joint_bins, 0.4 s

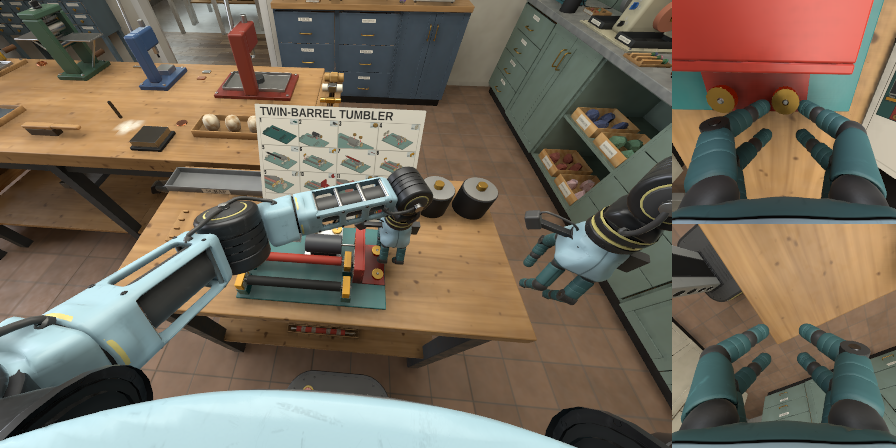R joints 96 96 -92 135 -88 93 -113, 328 -344 176, 1 0 -100, 88 -47 0, 30, tips 18 -23 131, 19 23 131, -19 23 131, -19 -23 131. L joints 64 -7 -80 66 -119 91 71, 441 -105 35, 0 0 -100, 100 0 0, 28, tips 19 22 131, 19 -22 131, -19 -22 131, -19 22 131. Torso joints 770. Base. Camera 125 1 581, 58 5 -81, 8 -100 0

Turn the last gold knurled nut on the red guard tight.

128 129 128 128 128 128 127 68 128 128 128 128 128 128 128 128 128 128 128 128 128 128 128 129 128 128 128 62 128 128 128 128 128 128 128 128 128 128 128 128 128 128 128 128
